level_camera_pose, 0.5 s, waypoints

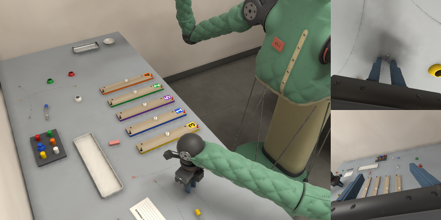R -81 515 1373, -69 35 -64, -65 10 76, 110. L 83 932 628, 4 100 -3, 65 0 76, 22. Base. Camera 1765, 0 67 74, 100 1 0
R480629593431535436435510576110 L521733407504600497565500576022 B500500500

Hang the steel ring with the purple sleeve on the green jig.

L521733407504600497566500575000
